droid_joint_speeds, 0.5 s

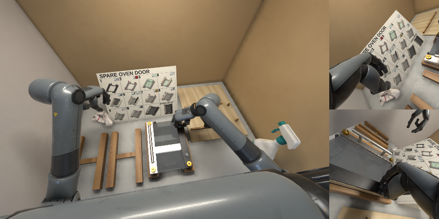R joints -2 34 -21 122 55 -76 -41, 424 -140 51, 0 0 -100, 26 97 0, 9, tips 17 33 124, 25 60 125, 6 59 125, -14 42 56. L joints 6 17 -3 130 27 -96 -4, 501 219 198, 0 0 -100, -90 43 0, 25, tips 17 -26 123, 25 -68 124, 6 -68 124, -13 -41 67. Torso joints 744. Base. Camera 121 -10 658, 57 -8 -82, -14 -99 0

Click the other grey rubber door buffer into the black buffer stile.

[0.00, 0.00, 0.00, 0.00, 0.00, 0.00, 0.00, 1.00, 0.000, 0.000, 0.000, 0.000, 0.000, 0.000, 0.000, 0.000, 0.000, 0.000, 0.000, 0.000, 0.00, 0.00, 0.00, 0.00, 0.00, 0.00, 0.00, 0.73, 0.000, 0.000, 0.000, 0.000, 0.000, 0.000, 0.000, 0.000, 0.000, 0.000, 0.000, 0.000, 0.000, 0.000, 0.000, 0.000]
